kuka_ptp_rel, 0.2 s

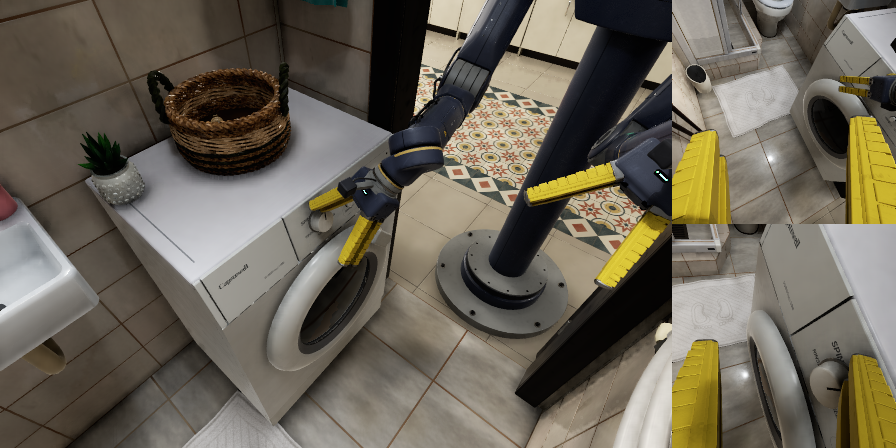R joints 40 -2 -20 64 134 87 8, 811 -179 817, 59 -33 -74, -29 -94 19, 110. L joints 32 -13 15 110 147 125 -60, 689 161 989, 65 -36 -67, -26 -93 25, 110. Camera 1126 190 1377, -46 -50 -74, -73 69 -2

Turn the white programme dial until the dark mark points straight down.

R: PTP_REL {A1 -1.36, A2 0.56, A3 -0.88, A4 1.80, A5 -0.06, A6 0.75, A7 0.30}
R: GRIP(110.1)
L: PTP_REL {A1 0.02, A2 0.00, A3 0.03, A4 -0.07, A5 0.02, A6 -0.05, A7 0.00}
